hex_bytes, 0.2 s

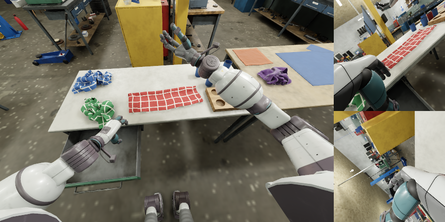R 10 233 602, -69 -70 17, -41 58 70, 79, tips 21 8 153, 30 108 154, 6 108 154. L -255 595 250, 3 96 27, -15 27 -95, 80, tips 21 -8 153, 30 -108 155, 6 -108 155. Base. Camera 1444, 0 84 55, 100 0 0

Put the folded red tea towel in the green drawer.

9E87D1666796C4BA4954B800800800800800800800800800800800800800800800542800800800800800800800800800800800800
